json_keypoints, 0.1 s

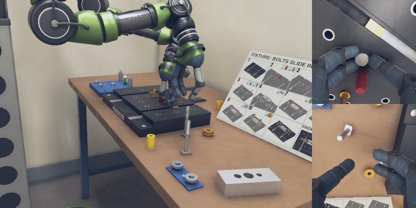R 381 -299 173, 0 0 -100, -17 99 0, 26, tips 0 -22 146, 12 21 146, -12 21 146. L 466 -57 67, 4 0 -100, -87 -49 -3, 12, tips 0 15 145, 12 -16 147, -12 -14 146. Base. Camera -80 -953 413, 46 83 -33, 88 -47 5
{"right": {"points": [381.6, -299.4, 292.6, 385.3, -321.9, 172.6, 377.4, -276.5, 172.7], "thumb": [0.0, -22.2, 145.6], "index": [11.5, 21.0, 146.2], "middle": [-11.5, 21.0, 146.2]}, "left": {"points": [461.5, -56.7, 186.8, 451.9, -64.7, 66.3, 480.3, -48.8, 67.4], "thumb": [0.0, 14.7, 144.8], "index": [11.5, -15.9, 147.1], "middle": [-11.5, -14.0, 146.3]}, "base": [0.0, 0.0, 0.000]}

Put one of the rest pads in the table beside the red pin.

{"right": {"points": [381.6, -299.3, 292.7, 385.3, -322.3, 172.7, 377.4, -276.3, 172.7], "thumb": [0.0, -22.4, 145.7], "index": [11.5, 21.4, 146.3], "middle": [-11.5, 21.4, 146.3]}, "left": {"points": [461.2, -56.9, 186.1, 447.8, -67.0, 65.4, 484.1, -46.8, 66.9], "thumb": [0.0, 20.7, 145.3], "index": [11.5, -21.4, 147.0], "middle": [-11.5, -20.0, 146.3]}}
